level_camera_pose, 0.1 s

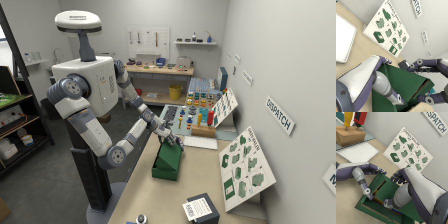R 1 678 841, 17 98 -2, 97 -17 -16, 64, tips 16 8 124, 21 87 125, 4 87 125, -12 88 121, -27 88 109. L 42 729 868, -22 4 -97, -98 -5 22, 96, tips 14 17 121, 21 -106 124, 3 -112 124, -13 -115 117, -28 -115 94. Base. Camera 812, 0 47 88, 100 -1 0
R500669460517598498597483484064t500500500i500500500m500500500r500500500l500500500 L510682467478504403402495522096t500500500i500500500m500500500r500500500l500500500 B500500500

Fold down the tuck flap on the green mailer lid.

R501670460511599499598489481061t499503500r500499500l500501500 L512683469466505406406495534096t500498501i500501500m500501500l500507506
